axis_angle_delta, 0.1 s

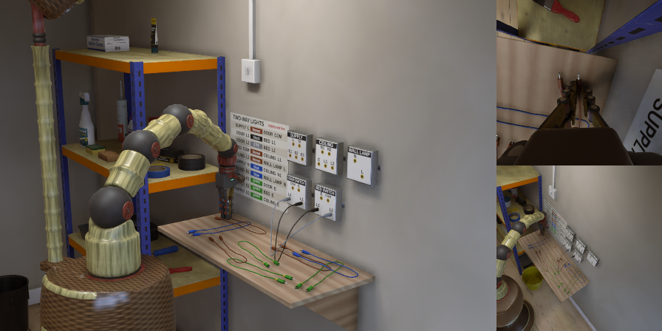R 799 141 19, 2 2 -100, 99 -14 1, 10. Base. Camera -1266 -1382 854, 80 55 -24, 57 -82 0

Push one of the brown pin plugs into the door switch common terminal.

position: 0.0 -0.1 0.1; rotation: 0.88 0.41 0.23 0.1; gripper: 0.0
